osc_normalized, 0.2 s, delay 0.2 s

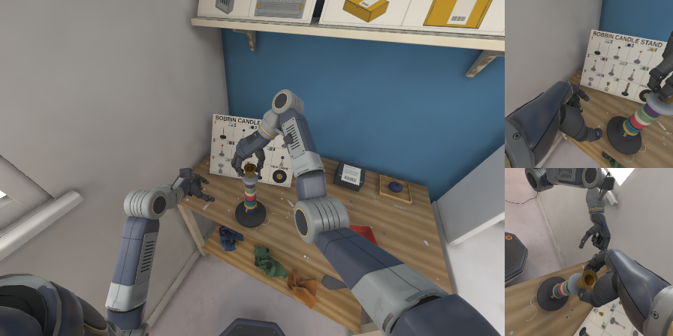R 548 59 267, 0 -1 -100, -32 95 -1, 37, tips 16 20 124, 24 72 125, 6 72 125, -10 42 56, -22 41 51. L 506 201 198, 30 -57 -77, -88 -48 0, 44, tips 15 -6 125, 15 -87 125, 6 -43 75, -10 -40 66, -21 -39 60. Base. Camera 116 9 706, 71 7 -70, 10 -100 0

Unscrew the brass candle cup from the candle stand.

[0.001, -0.003, 0.001, -0.001, 0.000, -0.608, 0.20, -0.007, 0.002, 0.000, 0.000, 0.006, 0.000, 0.000, 0.008, 0.000, 0.000, -0.003, 0.019, 0.000, -0.013, 0.026, 0.000, 0.000, 0.000, 0.000, 0.000, 0.000, 0.09, 0.000, 0.000, 0.000, 0.000, 0.000, 0.000, 0.000, 0.000, 0.000, 0.000, 0.000, 0.000, 0.000, 0.000, 0.000, 0.000, 0.000, 0.000]
